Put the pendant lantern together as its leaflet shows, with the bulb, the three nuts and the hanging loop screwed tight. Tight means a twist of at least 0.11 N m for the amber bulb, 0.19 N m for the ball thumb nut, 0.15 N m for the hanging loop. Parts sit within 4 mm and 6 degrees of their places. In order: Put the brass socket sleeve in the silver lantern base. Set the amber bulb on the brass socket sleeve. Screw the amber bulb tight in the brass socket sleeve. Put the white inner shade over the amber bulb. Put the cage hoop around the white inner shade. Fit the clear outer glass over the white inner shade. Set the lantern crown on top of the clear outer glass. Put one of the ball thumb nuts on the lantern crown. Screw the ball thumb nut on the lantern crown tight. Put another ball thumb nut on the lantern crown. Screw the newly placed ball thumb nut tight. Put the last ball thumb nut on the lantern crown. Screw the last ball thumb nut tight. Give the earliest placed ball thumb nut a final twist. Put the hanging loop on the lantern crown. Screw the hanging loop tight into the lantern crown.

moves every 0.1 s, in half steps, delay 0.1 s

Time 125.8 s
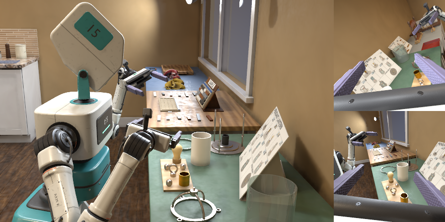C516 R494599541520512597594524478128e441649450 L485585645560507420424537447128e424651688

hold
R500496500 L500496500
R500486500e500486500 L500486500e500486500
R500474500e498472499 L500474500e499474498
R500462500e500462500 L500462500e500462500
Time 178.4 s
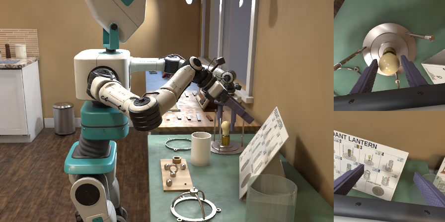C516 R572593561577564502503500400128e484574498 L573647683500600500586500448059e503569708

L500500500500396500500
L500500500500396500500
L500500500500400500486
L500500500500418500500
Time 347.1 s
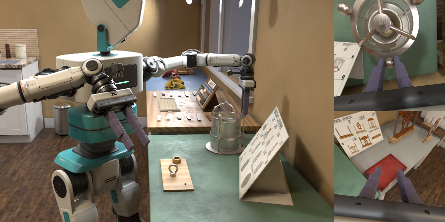C516 R482589471554564445429500430042e375565491 L595626684499600499504501600024e526564714

L502502502500532498500
hold
hold
hold
L500498500500500500500
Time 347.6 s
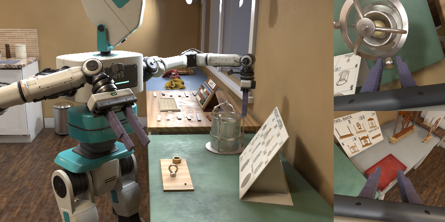C516 R482589471554564445429500430042e375565491 L595627684500600500524500597034e526563714

hold
hold
hold
L500500498500478500500
L500502498500452500500
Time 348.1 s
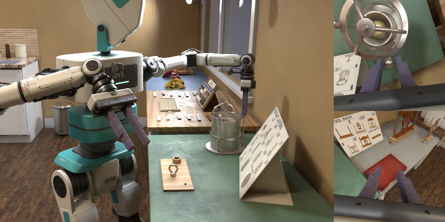C516 R482589471554564445429500430042e375565491 L595626684500600500524500597034e526563714

L500502500500424500500
L500500502500404500500
L500498500500396500500
L500500500500394500500
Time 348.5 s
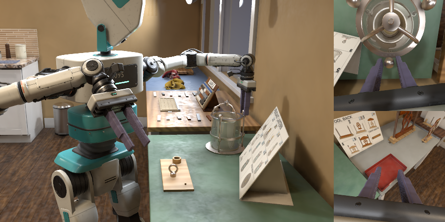C516 R482589471554564445429500430042e375565491 L595627684500600500470500595034e526563714

L500502500500396500500
L500500500500396500500
L500500500500394500500
L500500500500394500500
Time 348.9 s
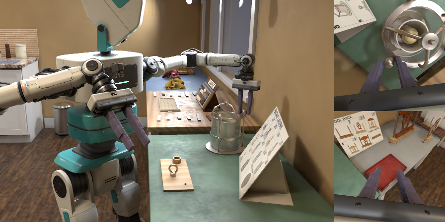C516 R482589471554564445429500430042e375565491 L595627684500600500410500544034e526563714

L500500500500394500500
L500500500500394500500
L500500500500394500500
L500500500500394500500
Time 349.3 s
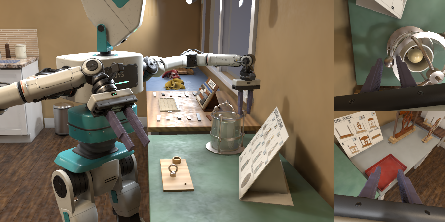C516 R482589471554564445429500430042e375565491 L595627684500600500406500465034e526563714

L500500500500396500500
L500500500500396500500
L500500500500394500500
L500500500500394500500
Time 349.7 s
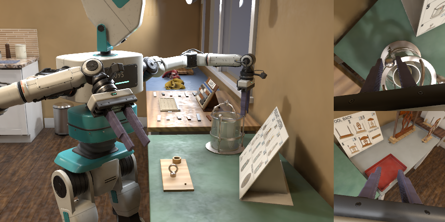C516 R482589471554564445429500430042e375565491 L595627684500600500461500408034e526563714

L500500500500394500500
L500500500500394500500
L500500500500394500500
L500500500502394500500
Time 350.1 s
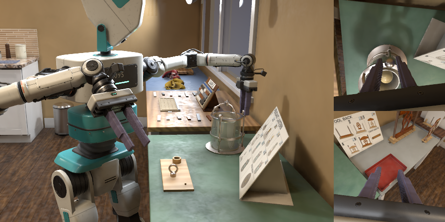C516 R482589471554564445429500430042e375565491 L595627684499600500541500409034e526563714

L500500500502396500500
L500500500500396500500
L500500500500394500500
L500500500500394500500
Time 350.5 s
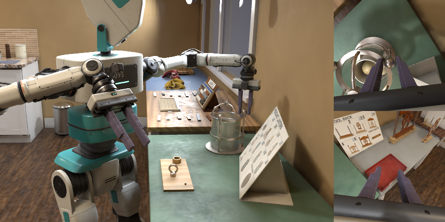C516 R482589471554564445429500430042e375565491 L595627684500600500594500466034e526563714

L500500500500394500500
L500500500500398500466
L500500500500418500500
L500500500500446500500
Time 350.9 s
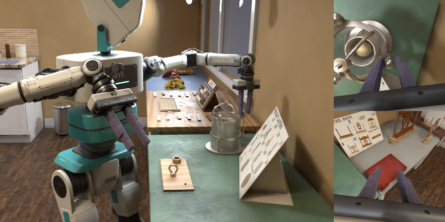C516 R482589471554564445429500430042e375565491 L595627684500600500589500545034e526562714

L500500500500490500500
L500500500500536500500
L500500500500574500500
L500500500500596500500
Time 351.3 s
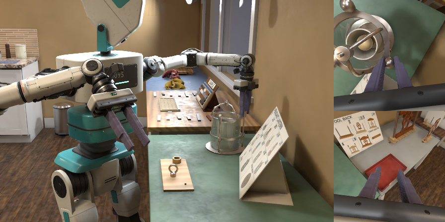C516 R482589471554564445429500430042e375565491 L595627684500600500584500554024e526562714

L500500500500604500500
L500500500500606500500
L500500500500606500500
L500500500500606500500
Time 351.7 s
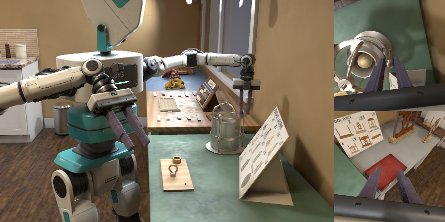C516 R482589471554564445429500430042e375565491 L595627684500600500598500479024e526562714

L498500500500606500500
L498500500500604500500
L498500500500604500500
L498500500500606500500e502508502
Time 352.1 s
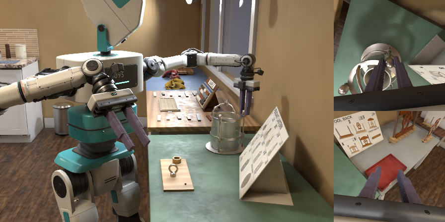C516 R483589471554564445429500430042e375565491 L595627684500600500553500415024e526563714

L498500500500606500500
L498500500500606500500
L498500502500606500500
L498500502500606500500
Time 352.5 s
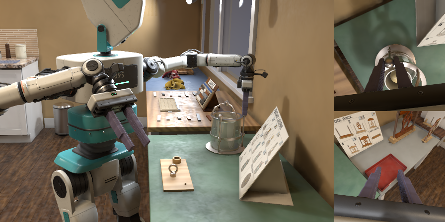C516 R482589471554564445429500430042e375565491 L595627684500600500474500403024e526564714

L498500502500606500500
L498500502500606500500
L498500502500606500500
L498500502500606500500
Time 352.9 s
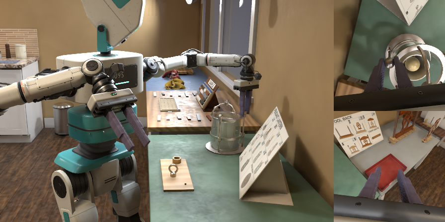C516 R482589471554564445429500430042e375565491 L595627684500600500412500453024e526563714

L500500502500604500500
L500500502500604500500
L500500504500606500500
L500500504500606500500
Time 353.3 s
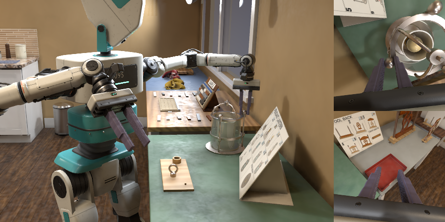C516 R482589471554564445429500430042e375565491 L595627684500600500405500531024e526563714

L500500502500606500500
L500500502500606500500
L500500502500606498500
L500500502500602498510
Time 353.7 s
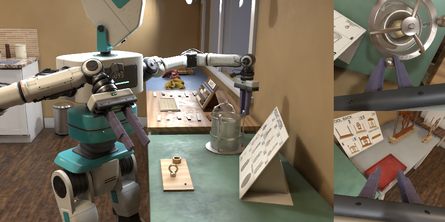C516 R482589471554564445429500430042e375565491 L595627684500600500458500591024e526563714

L502500502500582500500
L502500502500558500500
L500500498500532500500
hold
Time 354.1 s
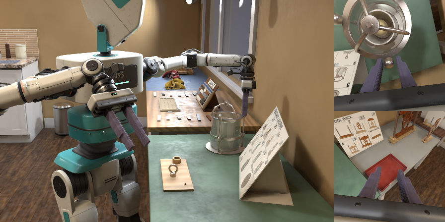C516 R482589471554564445429500430042e376565491 L595627684500600500519500598034e526563714

hold
hold
hold
hold
L500500500500478500500
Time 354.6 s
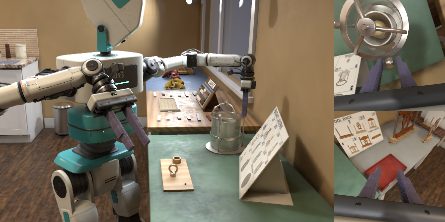C516 R482589471554564445429500430042e375565491 L595627684500600500524500597034e526563714

L500500500500452500500
L500500500500424500500
L500500500500404500500
L500500500500396500500
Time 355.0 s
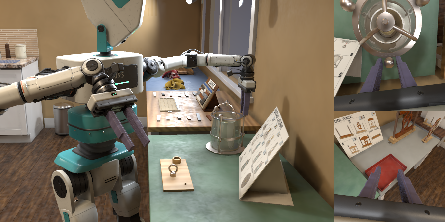C516 R482589471554564445429500430042e375565491 L595627684500600500480500598034e526563714

L500500500500394500500
L500500500500396500500
L502500500500396500500
L502500500500394500500
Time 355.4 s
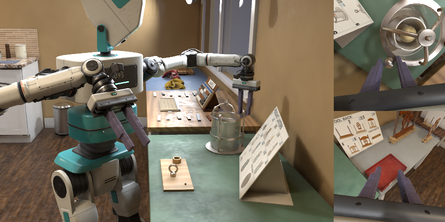C516 R482589471554564445429500430042e375565491 L595627684500600500415500553034e526563714

L500500500500394500500
L500500500500394500500
L500500500500394500500
L500500500500394500500
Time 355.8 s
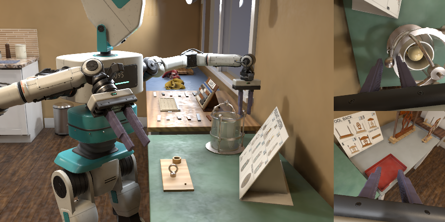C516 R482589471554564445429500430042e375565491 L595627684500600500403500474034e526563714

L500500500502394500500
L500500500502396500500
L500500500500396500500
L500500500500394498500
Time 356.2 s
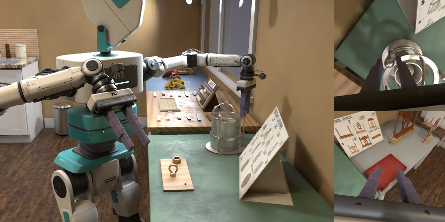C516 R482589471554564445429500430042e375565491 L595627684500600500452500412034e526563714

L500500500500394498500
L500500500500394500500
L500500500500394500500
L500500500500396500500
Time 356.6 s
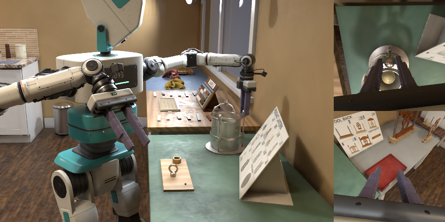C516 R482589471554564445429500430042e375565491 L595627684500600500531500405034e526563714

L500500500500396500500
L500500500500394500500e502506502
L500500500500394500500
L500500500500394500500
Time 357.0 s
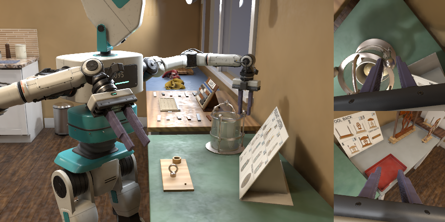C516 R482589471554564445429500430042e375565491 L595627684500600500590500457034e526563714

L498500500500394502500
L500500500500394500500
L500502500500398500466
L500500500500418500500
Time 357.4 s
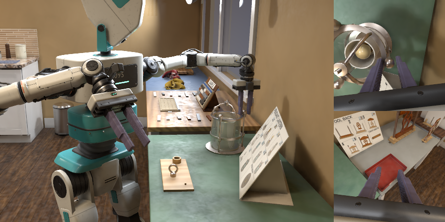C516 R482589471554564445429500430042e375565491 L595627684500600500593500536034e526563714

L500498500500446500500
L500500500500492500500
L500500500500536500500
L500500500500572500500
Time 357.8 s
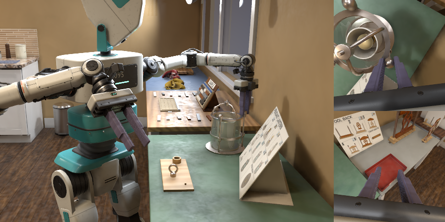C516 R482589471554564445429500430042e375565491 L595627684500600500581500558024e526563714

L500500500500596500500
L500500500500604500500
L500500500500606500500
L500500500500606500500
